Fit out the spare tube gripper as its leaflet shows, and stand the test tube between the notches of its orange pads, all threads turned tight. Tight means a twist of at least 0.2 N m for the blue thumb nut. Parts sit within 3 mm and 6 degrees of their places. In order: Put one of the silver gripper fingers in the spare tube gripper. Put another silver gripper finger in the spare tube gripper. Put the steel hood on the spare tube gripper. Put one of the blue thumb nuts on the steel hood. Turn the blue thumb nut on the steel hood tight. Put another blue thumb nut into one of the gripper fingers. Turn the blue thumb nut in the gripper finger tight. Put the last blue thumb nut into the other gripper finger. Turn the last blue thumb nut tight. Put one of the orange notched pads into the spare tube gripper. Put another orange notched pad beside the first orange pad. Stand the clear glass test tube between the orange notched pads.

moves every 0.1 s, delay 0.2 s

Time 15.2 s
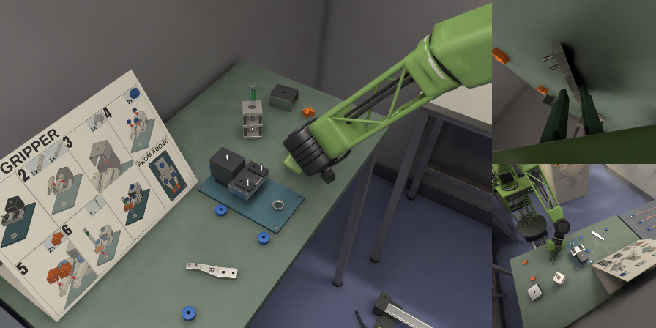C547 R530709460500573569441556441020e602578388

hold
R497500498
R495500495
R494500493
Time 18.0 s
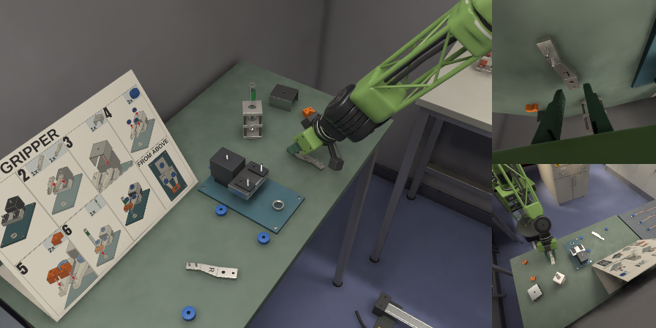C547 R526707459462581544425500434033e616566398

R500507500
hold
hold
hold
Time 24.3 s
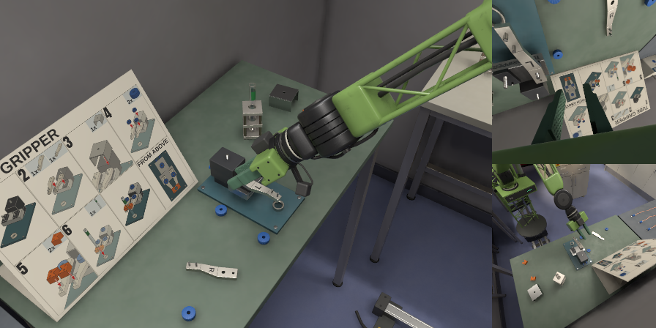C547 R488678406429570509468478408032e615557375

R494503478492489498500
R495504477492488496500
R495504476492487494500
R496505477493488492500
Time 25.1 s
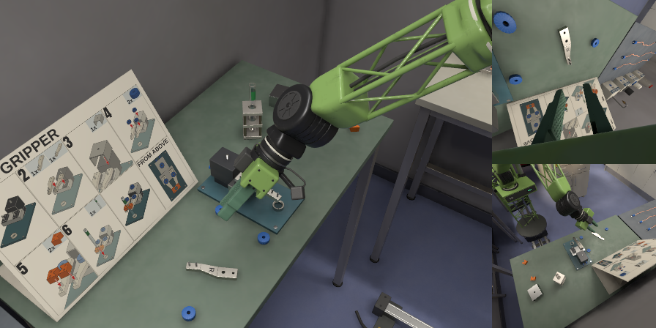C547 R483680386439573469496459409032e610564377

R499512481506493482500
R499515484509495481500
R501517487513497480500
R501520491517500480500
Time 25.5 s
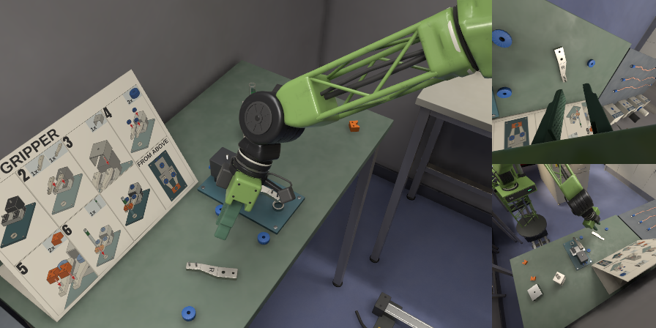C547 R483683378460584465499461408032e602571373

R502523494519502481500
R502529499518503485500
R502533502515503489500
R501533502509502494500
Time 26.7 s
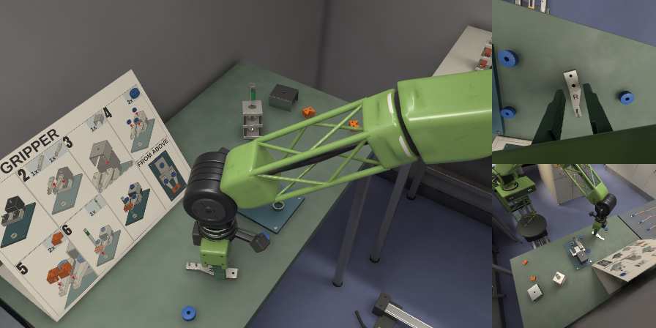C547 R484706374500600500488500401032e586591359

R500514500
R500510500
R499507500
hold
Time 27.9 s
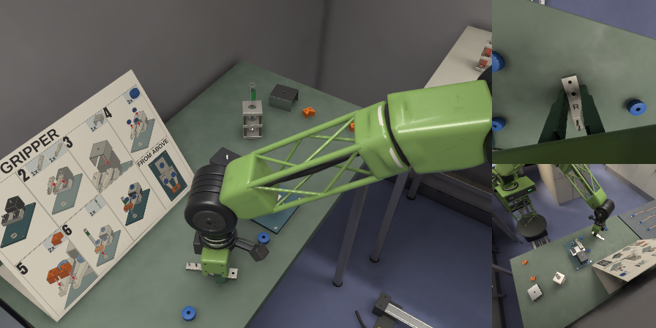C547 R484714374500600500488500401021e584595359

hold
R501489501500493500500
R501478502500484500500
R503469507500474500500
R504470512500467500500
R507471518500464500500
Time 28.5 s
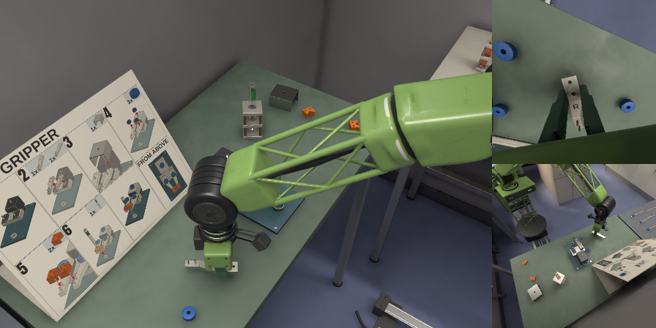C547 R484709374500600500499500400021e585593359

R509475521500464500500
R510480525500465499500
R511483527500465499500
R511487530500464500500
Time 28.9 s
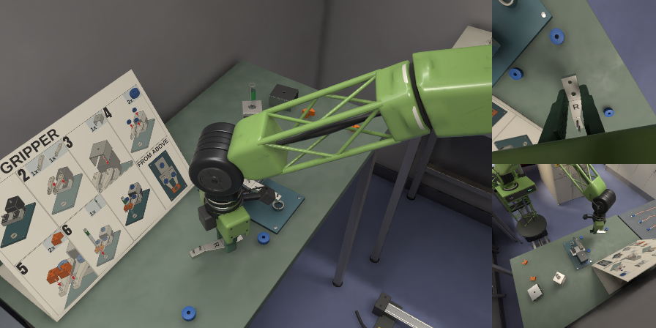C547 R487696382500600500553500415021e590585363

R512489530500464500500
R512490530500465500500
R512492530500465500500
R512492530500465500500
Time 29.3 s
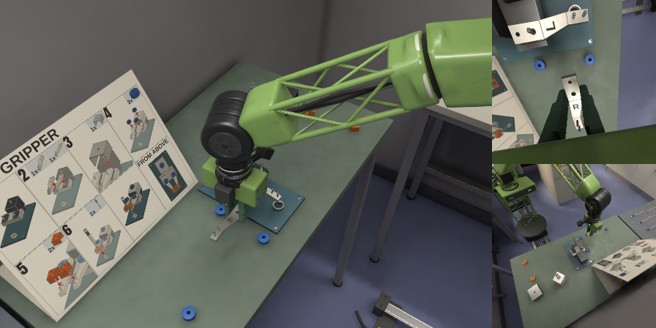C547 R492691395500600500589500454021e594581370

R512491531500465500500
R512491530500465500500
R512492531500465500500
R512494530500465500500
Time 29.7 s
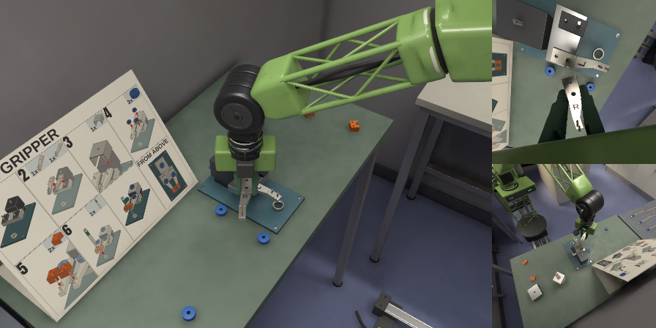C547 R497688406500600500600500497021e598578377

R512496531501465500500
R512499531500465500500
R511504529500466500500
R508511521500472500500
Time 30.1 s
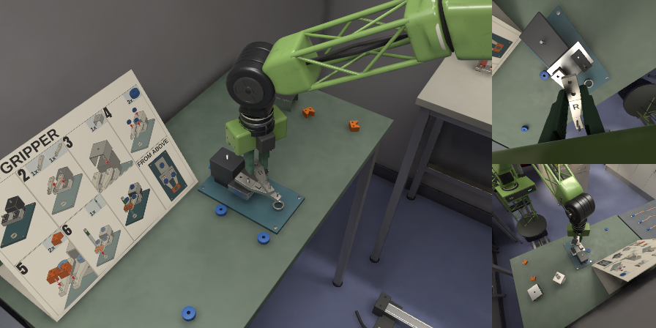C547 R503685421500600500585500553021e602576384

R505514511500479500500
R502511504500488500500
hold
hold
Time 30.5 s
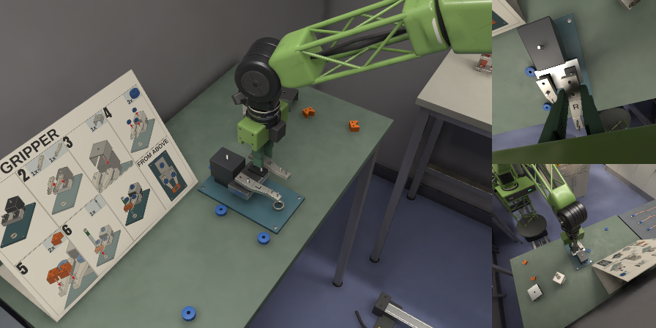C547 R506689428500600500560500580021e603577389

R500499500
hold
R500502500
R499504500
R499505500
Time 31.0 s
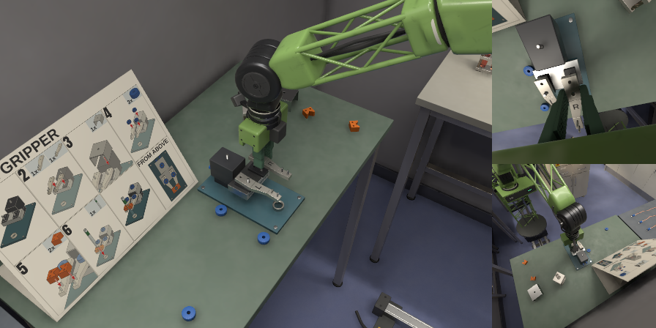C547 R506690428500600500558500581021e603577390

R500506500
R501508500
R500510500
R500510500
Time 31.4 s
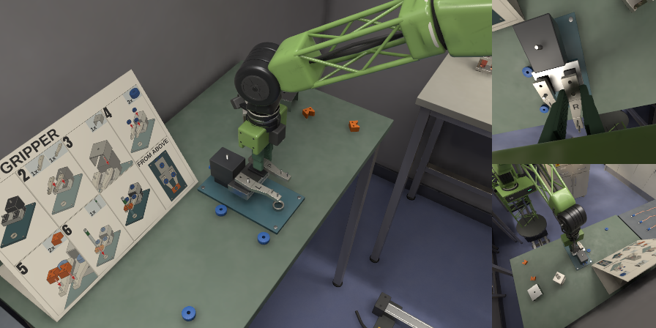C547 R506691428500600500559500581021e602578390

R500508500
R500506500
R500504500
R500503500
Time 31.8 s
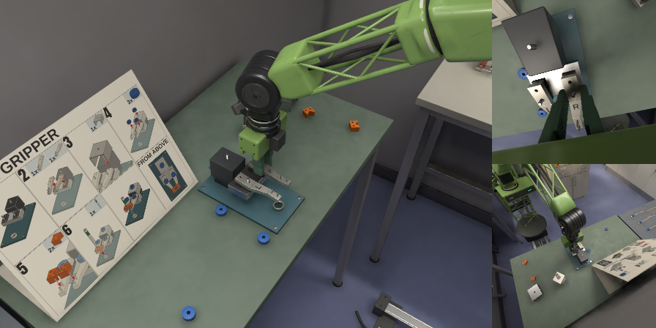C547 R506696428500600500559500581021e602580390

hold
hold
R500501500500500500511
hold
hold
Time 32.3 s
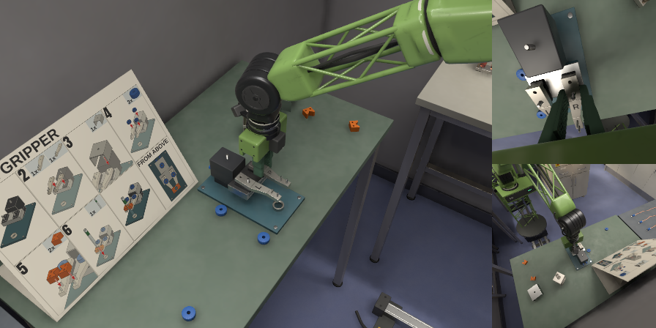C547 R506697428500600500559500581021e601580390

hold
hold
hold
R500489500
R499476500500503502535
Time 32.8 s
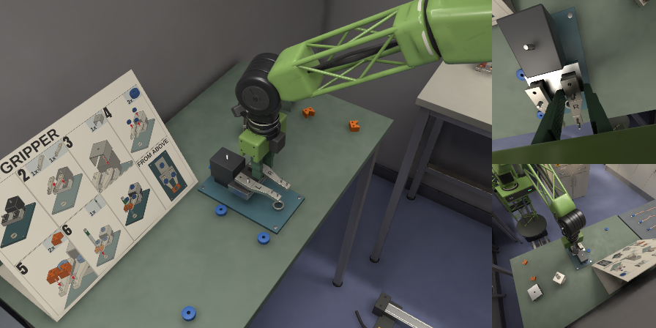C547 R506697428500600500559500581032e601580391

R499463502499514506500
R498457507497526511500
R500455519495535514500
R503459530494539514500
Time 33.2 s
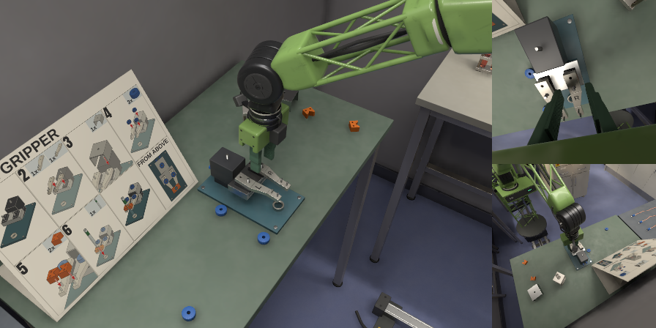C547 R505690428498600500562501579038e605575390

R506471542492542513500
R508484549490542512500
R509495554489542512500
R510501555488542511500
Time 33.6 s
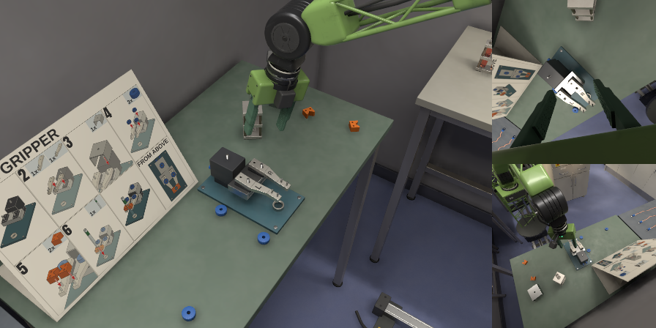C547 R506672440476597499593523529067e617563395

R510502555487542511500
R510502556487542511500
R511502555487542512500
R511503555486541513500
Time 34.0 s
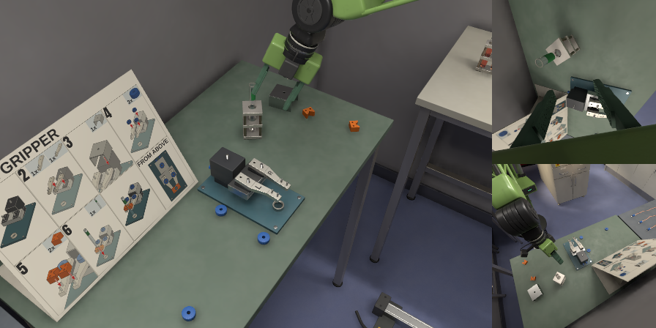C547 R511671463461592503586538465067e624563407

R511505556485541513500
R511509555485540513500
R510518550484539513500
R510528544484538512500
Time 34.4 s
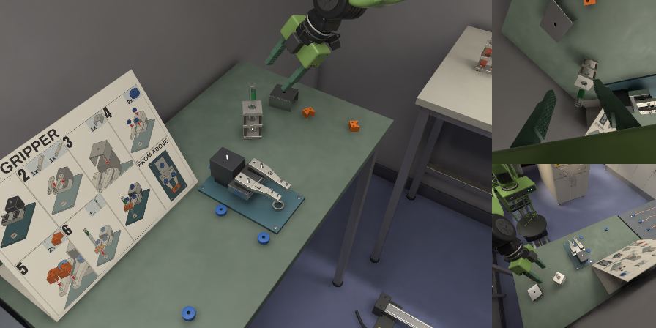C547 R516672487449585512541536416067e630565418

R507540533483536510500
R504543520484533510500
R502538510487526508500
R501528504491517505500
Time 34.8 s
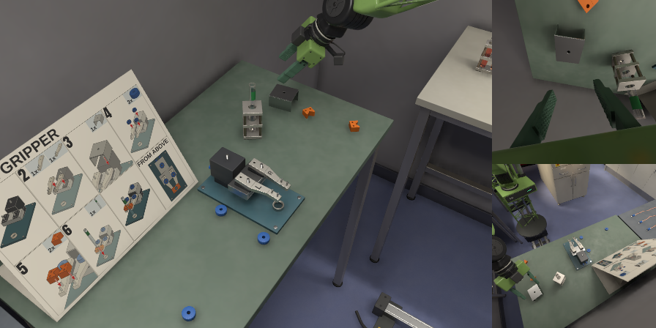C547 R520683506444580522483516403067e630572428

R501514501496508502500
R500505500
hold
hold
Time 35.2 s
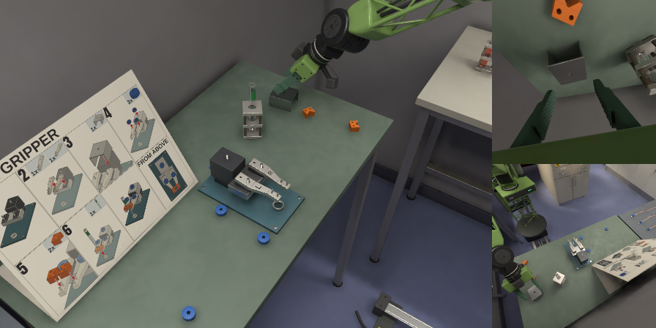C547 R520696509445579527456500410067e627578431

R500509500
R500518500
R500524500
R500521500
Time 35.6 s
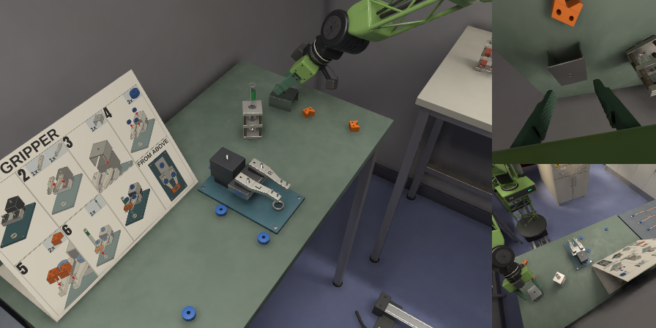C547 R520697509445579527456500410067e626579431

R500515500
R500509500
hold
hold
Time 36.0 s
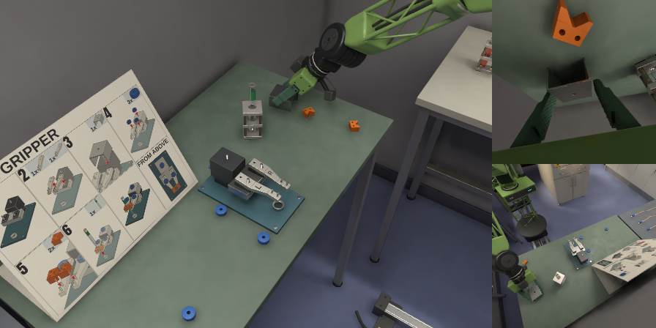C547 R520705509445579527456500410067e624584433

hold
R500500500500500500460
R500500500500500500460
R500500500500500500460
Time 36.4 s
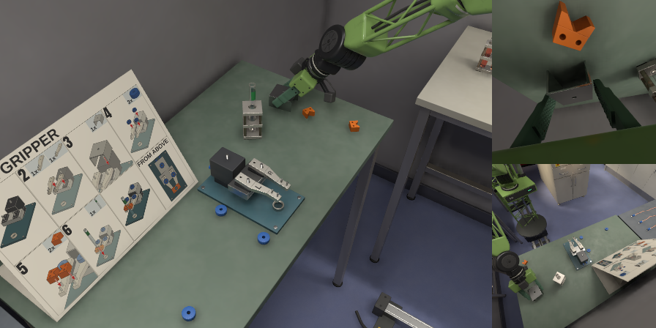C547 R520706509445579527456500410067e624584433

R500500500500500500490
R500500500500500500490
R500500500500500500490
hold
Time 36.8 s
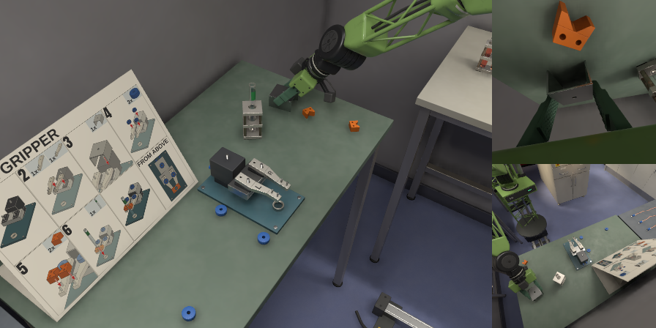C547 R520706509445579527456500410056e624584433

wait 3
R500487500
R500473500500501501500
R500458499500503502500
R498451498500504503500
R497446495501504503500
